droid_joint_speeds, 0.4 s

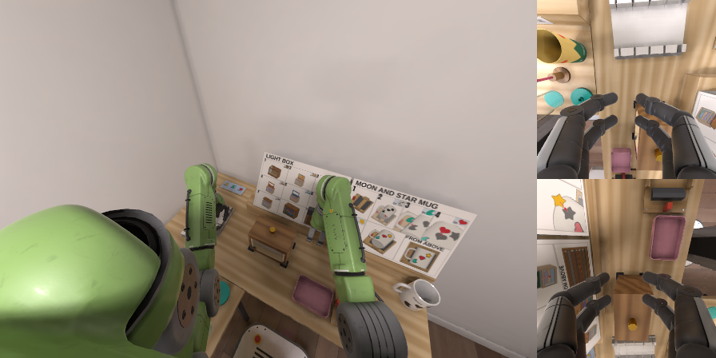R joints -28 -4 73 42 124 143 -30, 489 18 1058, 2 1 -100, -100 -3 -2, 45, tips 19 -30 146, 18 30 146, -18 31 147, -18 -31 147. L joints 34 -36 87 63 118 150 -96, 370 394 1049, 0 0 -100, 100 -1 0, 24, tips 18 20 147, 18 -20 147, -18 -20 147, -18 21 147. Torso joints 839. Base. Head 26 45. Camera 106 37 1688, 63 31 -71, 43 -90 0

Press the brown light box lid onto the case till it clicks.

done
